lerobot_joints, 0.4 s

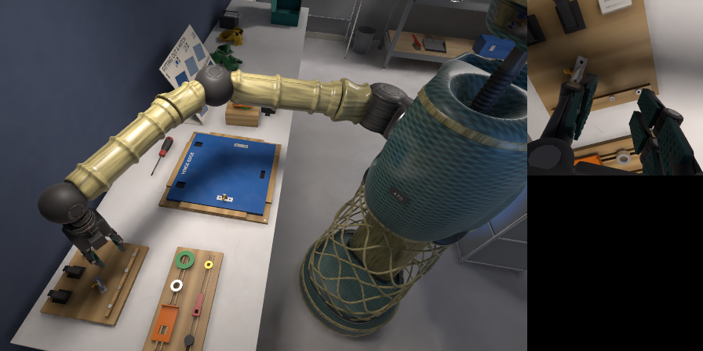R joints 99 39 74 64 -78 -85 100, 942 -367 123, -2 1 -100, -97 -23 1, 50. Torso joints 675. Base. Camera 828 136 873, -41 -49 -77, -81 59 5
{"j1.pos": 98.8, "j2.pos": 39.2, "j3.pos": 74.4, "j4.pos": 63.8, "j5.pos": -78.4, "j6.pos": -84.7, "j7.pos": 99.8, "grip.pos": 44, "t1.pos": 674.6, "forward.pos": 0.0, "left.pos": 0.0, "turn_left.pos": 0.0}

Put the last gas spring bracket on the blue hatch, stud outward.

{"j1.pos": 94.7, "j2.pos": 29.3, "j3.pos": 74.5, "j4.pos": 44.9, "j5.pos": -77.4, "j6.pos": -83.6, "j7.pos": 97.1, "grip.pos": 45, "t1.pos": 675.0, "forward.pos": 0.0, "left.pos": 0.0, "turn_left.pos": 0.0}
